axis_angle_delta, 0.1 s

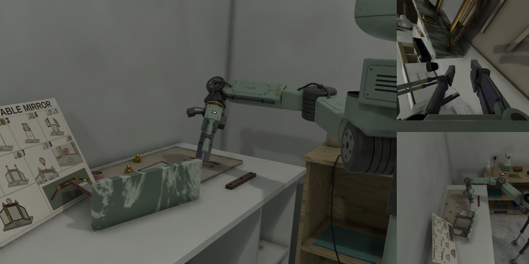R 762 -28 118, -40 57 -72, 62 -40 -67, 33. Base. Camera -119 787 428, 73 -65 -21, -66 -75 5

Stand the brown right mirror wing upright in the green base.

position: 3.4 3.6 -1.1; rotation: 0.27 0.61 -0.75 20.0
base: 0.0 0.0 0.0
